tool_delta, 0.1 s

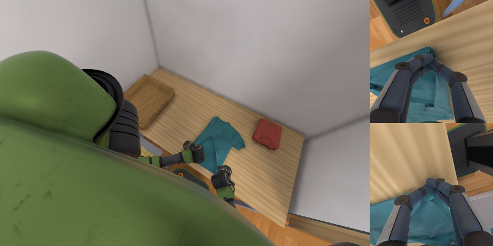R 225 903 77, -3 100 2, -76 -1 -65, 0, tips 0 -5 145, 12 -1 144, -12 6 148. L 27 875 214, 0 100 1, -52 -1 85, 0, tips 0 5 147, 12 -5 147, -12 -5 147. Base. Camera 924, 0 89 45, 100 0 0

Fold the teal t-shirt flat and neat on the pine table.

R500500500t500523486i500488493m500478489 L496489502500500502500t500473484i500519490m500521489 B500500500
